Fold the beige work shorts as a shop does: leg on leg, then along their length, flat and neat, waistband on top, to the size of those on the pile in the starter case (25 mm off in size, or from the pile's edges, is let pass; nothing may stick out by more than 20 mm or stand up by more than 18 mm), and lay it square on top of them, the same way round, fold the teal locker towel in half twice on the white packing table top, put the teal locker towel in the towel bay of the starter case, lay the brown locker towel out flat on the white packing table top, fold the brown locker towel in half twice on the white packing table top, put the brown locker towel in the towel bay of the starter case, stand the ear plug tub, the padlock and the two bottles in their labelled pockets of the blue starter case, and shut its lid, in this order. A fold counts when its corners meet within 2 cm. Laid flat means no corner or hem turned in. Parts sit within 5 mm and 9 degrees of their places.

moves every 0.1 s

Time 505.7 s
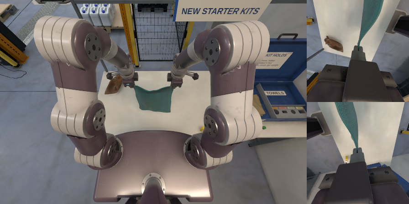C562 R527649356497599514500486599002e538540302 L468649356503599514501514401002e459539304 E500562

R500500491499500500500 L500500491499501500500
R501501481498500500500 L500501482498501500500
R501502474497500499500 L499502474498500500500
R501503470496500499500 L499503470497500501500
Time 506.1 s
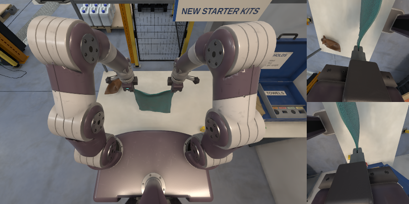C562 R528650348498599511501489599002e538539298 L468650348502599511500511401002e458537301 E500562

R501503467496500499500 L499504467496500501500
R501503466496500499500 L499504466496500500500
R502504465495500500500 L498504465496500500500
R502504465495499500500 L498504465496501501500
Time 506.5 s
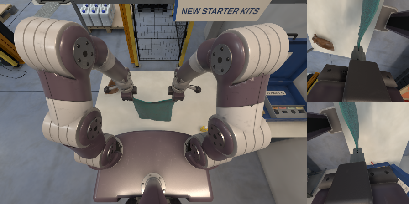C562 R528652333499600506500494600002e538537293 L467652333502600506500506400002e458535296 E500562

R501504466496499499500 L499504467496501501500
R501504469496500499500 L499504469496500501500
R501503474e500499497 L499503474496500500500e499501488
R501502479497500499500e500498494 L499502480497500500500e498502493
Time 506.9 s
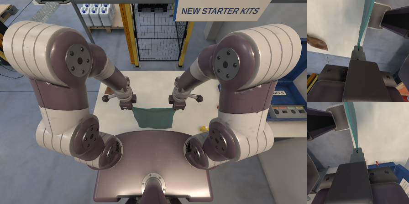C562 R528653321500600501500499600002e538534289 L467654322501600501500501400002e458534291 E500562

R500501488 L500501488e500500495
R500499496499500500500
hold
hold
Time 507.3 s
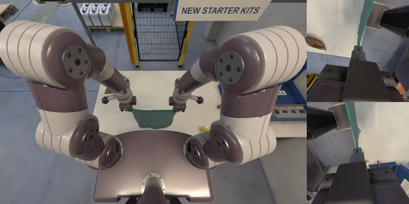C562 R529652319500600500500500600002e538534287 L467653320500600501500501400002e458533289 E500562

R500500500
hold
hold
R500500500
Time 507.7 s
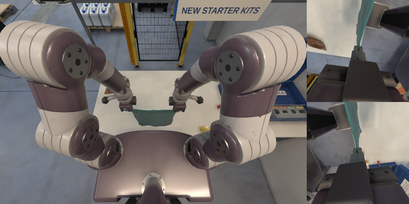C562 R529652319500600500500500600002e538534287 L467653320500600501500501400002e458533289 E500562

L500500500
hold
hold
hold
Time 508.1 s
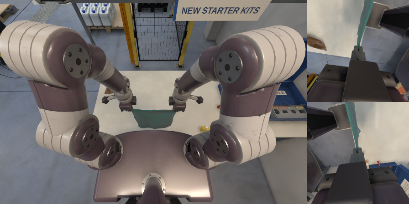C562 R529653320500600500500500600002e538534287 L467653320500600501500501400002e458533290 E500562

hold
B496500500
B485500500
B470500500
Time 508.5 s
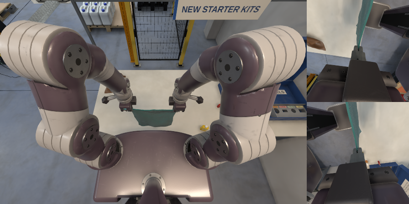C562 R529653318500600500500500600002e538534286 L467654318500600500500500400002e458533288 E500562

B457500500
B452500501
R500498493 B455500501
B466500500
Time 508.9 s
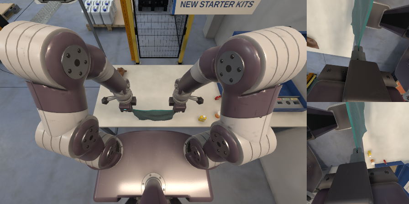C561 R529652321500600501500499600002e538534292 L467653321500600502500502400002e458533295 E500562

B482500500
hold
L500502510498500500500
hold
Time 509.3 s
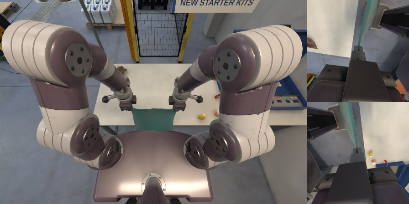C562 R529653320500600500500500600002e538535287 L467654320500600500500500400002e458534289 E500562

hold
hold
hold
hold
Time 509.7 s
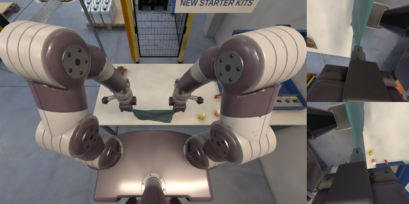C561 R529652320500600501500499600002e538534289 L467653320500600501500501400002e458533291 E500562

hold
hold
hold
hold
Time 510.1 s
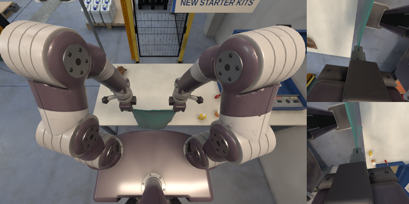C562 R529653319500600500500500600002e538534287 L467653319500600500500500400002e458533289 E500562

R500500497
R500504498e500505500 L500504498e500505500
R500512499e500513499 L500513499e500514500
R500520500e500520501 L500521500e500520501
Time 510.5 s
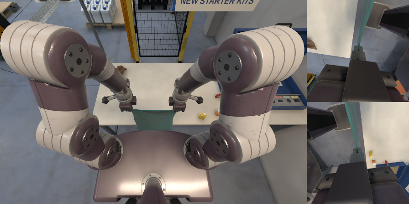C562 R529653320500600500500500600002e538533288 L467654320500600500500500400002e458532290 E500562

R500525500e499523504 L500525500e501523504
R500525500e499523504 L500524500e501523504
R500522499e500522501 L500522499e500521501
R500520498e500521499 L500520498e500521499
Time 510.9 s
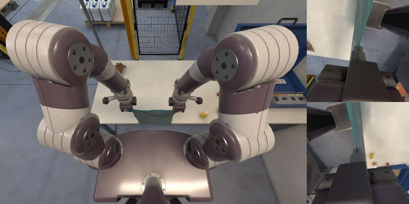C562 R529654320500600500500500600002e538534289 L467655320500600500500500400002e459533291 E500562

R500517498e501519496 L500517498e499519496
R500510499e502514494 L500509499e498514493
hold
R500499499
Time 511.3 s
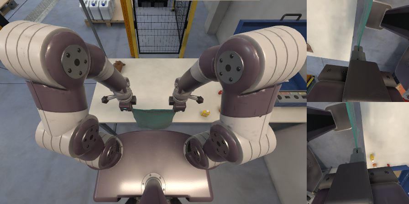C562 R529652320500600500500500600002e538534287 L467653320500600500500500400002e458533289 E500562

hold
hold
hold
hold
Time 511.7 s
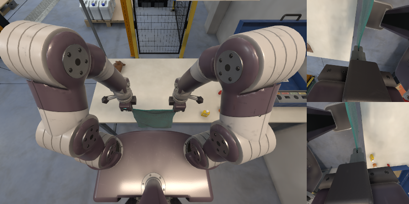C562 R529653320500600500500500600002e538534287 L467653320500600500500500400002e458533289 E500562

hold
hold
L500500499
hold
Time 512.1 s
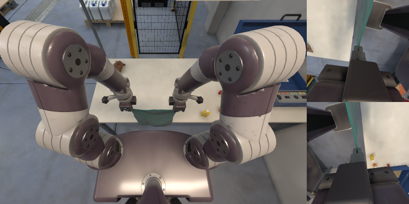C562 R529653320500600500500500600002e538534287 L467653320500600500500500400002e458533290 E500562

hold
hold
hold
hold
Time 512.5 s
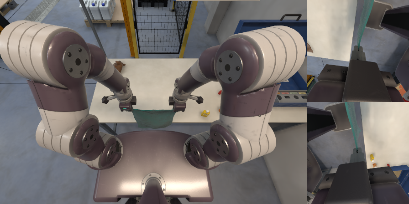C562 R529653320500600500500500600002e538534287 L467653320500600500500500400002e458533290 E500562

hold
hold
hold
hold
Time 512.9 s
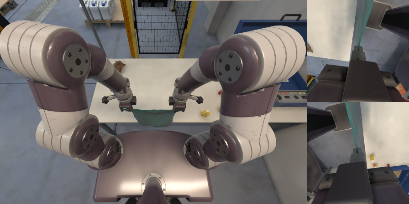C562 R529653320500600500500500600002e538534287 L467653320500600500500500400002e458533290 E500562

hold
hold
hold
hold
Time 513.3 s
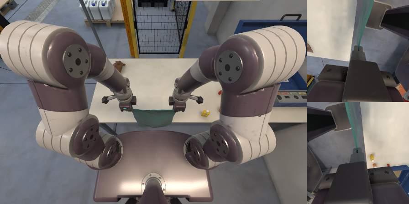C562 R529653320500600500500500600002e538534287 L467653320500600500500500400002e458533290 E500562

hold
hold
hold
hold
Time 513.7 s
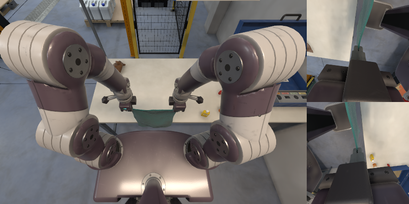C562 R529653320500600500500500600002e538534287 L467653320500600500500500400002e458533290 E500562

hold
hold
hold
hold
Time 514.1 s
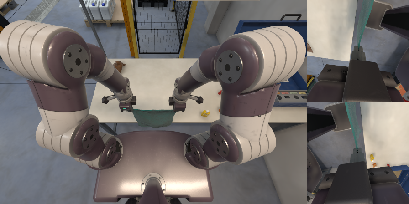C562 R529653320500600500500500600002e538534287 L467653320500600500500500400002e458533290 E500562

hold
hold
R500506499 L500505499
R500512499 L500512500
